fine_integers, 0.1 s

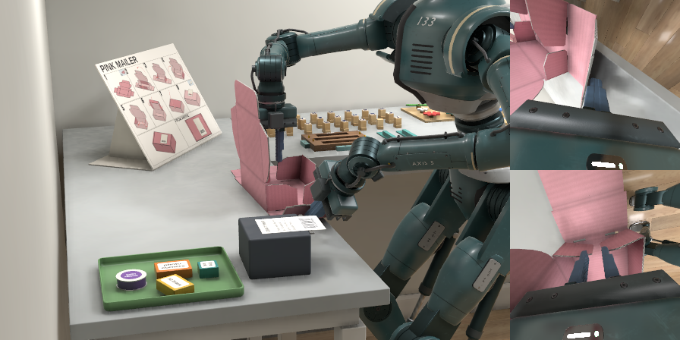R 430 -95 869, 1 0 -100, -100 -3 -1, 25. L 430 216 826, 30 -63 -72, -2 75 -66, 0. Base. Camera 927 1766 1384, -23 -93 -27, -97 24 -2
42954,-9458,86943,-22540,21830,-74,2476,43003,21614,82560,-1844,26779,-10142,0,0,0,0

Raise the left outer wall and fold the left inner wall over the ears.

42995,-8752,86143,-22540,21830,-74,2521,45584,21758,82634,-2233,25929,-9792,14,-11,8,-1
